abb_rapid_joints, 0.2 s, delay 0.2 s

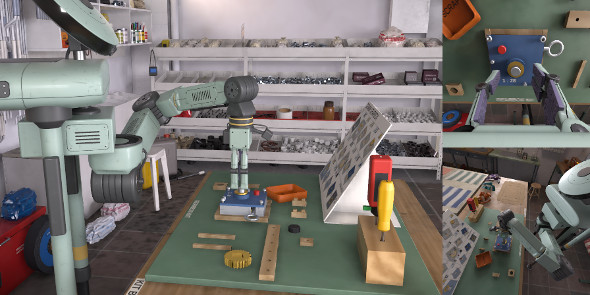R joints -77 107 61 125 59 102 -36, 553 54 110, 0 0 -100, -34 -94 0, 60. Torso joints 602. Base. Camera 269 -1188 502, 18 96 -23, 98 -18 -1
MoveAbsJ [-77.4,107.4,61.4,125.0,58.9,101.7,-35.7], vmax, fine, tool0;
g_MoveTo 59.7;
Set_torso [602.4];
Set_base [0.0,0.0,0.0];

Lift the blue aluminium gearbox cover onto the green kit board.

MoveAbsJ [-77.7,105.2,64.9,127.9,62.4,99.3,-35.8], vmax, fine, tool0;
Set_base [-0.1,0.1,0.0];
